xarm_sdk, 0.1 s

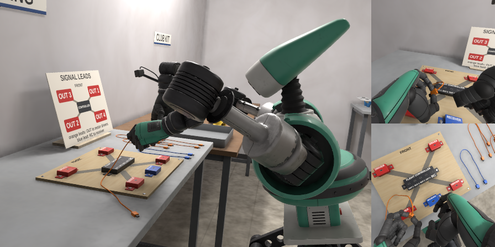R 503 -62 150, -22 68 -70, 37 -60 -71, 11, tips 17 28 106, 18 66 108, 6 43 74, -10 40 66, -21 39 60. L 534 -7 121, 39 -55 -74, -87 -49 -9, 2, tips 17 -34 106, 18 -58 107, 7 -45 63, -10 -43 56, -22 -42 51. Base. Camera 122 1085 419, 24 -95 -19, -96 -26 8
right.set_servo_cartesian([503.1, -61.6, 150.0, -134.7, -6.7, 24.9])
right.set_gripper_position(100)
right.move_thumb(17.2, 28.2, 106.4)
right.move_index(17.7, 65.6, 107.8)
right.move_middle(6.4, 43.4, 74.1)
right.move_ring(-9.8, 40.1, 66.2)
right.move_little(-21.1, 38.9, 59.9)
left.set_servo_cartesian([534.0, -6.8, 121.1, -173.2, -41.7, -65.1])
left.set_gripper_position(20)
left.move_thumb(17.1, -34.2, 106.0)
left.move_index(18.3, -58.2, 107.5)
left.move_middle(6.6, -44.6, 62.8)
left.move_ring(-10.1, -43.2, 55.6)
left.move_little(-22.1, -41.9, 50.6)
base.move(0.0, 0.0, 0.0)

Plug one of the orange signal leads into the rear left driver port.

right.set_servo_cartesian([502.9, -61.6, 150.5, -134.7, -6.7, 24.9])
right.set_gripper_position(98)
right.move_thumb(17.0, 28.1, 106.2)
right.move_index(17.1, 65.4, 107.1)
right.move_middle(6.4, 44.1, 74.1)
right.move_ring(-9.8, 40.1, 66.3)
right.move_little(-20.8, 38.9, 60.0)
left.set_servo_cartesian([540.1, -18.2, 123.1, -170.9, -43.8, -70.1])
left.set_gripper_position(0)
left.move_thumb(17.7, -41.1, 102.7)
left.move_index(19.3, -51.3, 103.6)
left.move_middle(6.6, -44.6, 62.7)
left.move_ring(-10.3, -43.4, 55.5)
left.move_little(-21.4, -41.1, 51.3)
base.move(0.1, -0.1, 0.0)
